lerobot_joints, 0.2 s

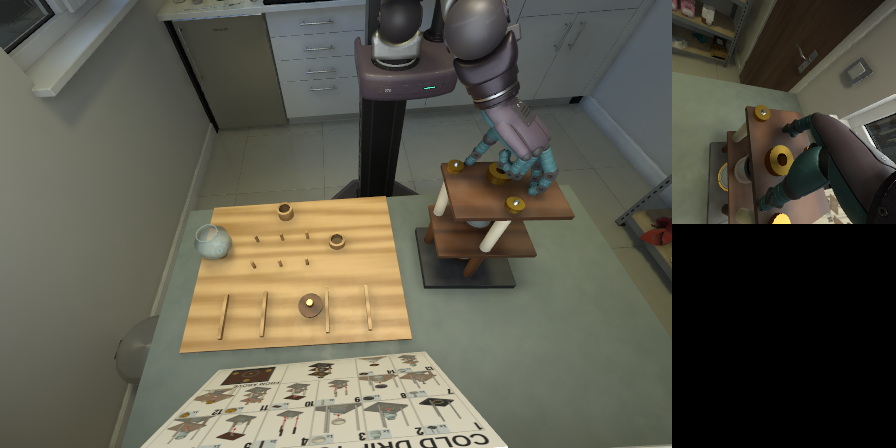R joints 4 26 5 90 36 44 -72, 595 93 274, 2 -2 -100, 64 77 0, 96, tips 15 -8 124, 24 101 126, 6 104 125, -10 41 65, -22 39 59. Torso joints 763. Base. Camera 957 -191 662, -58 -2 -82, 5 100 -5
{"j1.pos": 3.6, "j2.pos": 25.8, "j3.pos": 4.7, "j4.pos": 89.8, "j5.pos": 36.4, "j6.pos": 44.1, "j7.pos": -72.2, "grip.pos": 100, "thumb_x.pos": 14.9, "thumb_y.pos": -8.5, "thumb_z.pos": 124.2, "index_x.pos": 23.8, "index_y.pos": 101.4, "index_z.pos": 125.7, "middle_x.pos": 6.1, "middle_y.pos": 104.0, "middle_z.pos": 124.8, "ring_x.pos": -9.8, "ring_y.pos": 41.3, "ring_z.pos": 64.7, "little_x.pos": -21.6, "little_y.pos": 39.3, "little_z.pos": 59.0, "t1.pos": 762.7, "forward.pos": 0.0, "left.pos": 0.0, "turn_left.pos": 0.0}

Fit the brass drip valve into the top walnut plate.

{"j1.pos": 3.1, "j2.pos": 24.3, "j3.pos": 4.0, "j4.pos": 87.9, "j5.pos": 34.9, "j6.pos": 47.0, "j7.pos": -69.7, "grip.pos": 99, "thumb_x.pos": 15.0, "thumb_y.pos": -8.3, "thumb_z.pos": 124.4, "index_x.pos": 23.6, "index_y.pos": 103.1, "index_z.pos": 125.3, "middle_x.pos": 6.1, "middle_y.pos": 102.1, "middle_z.pos": 125.8, "ring_x.pos": -9.8, "ring_y.pos": 40.3, "ring_z.pos": 65.7, "little_x.pos": -21.1, "little_y.pos": 39.2, "little_z.pos": 59.1, "t1.pos": 762.7, "forward.pos": 0.0, "left.pos": -0.1, "turn_left.pos": 0.0}
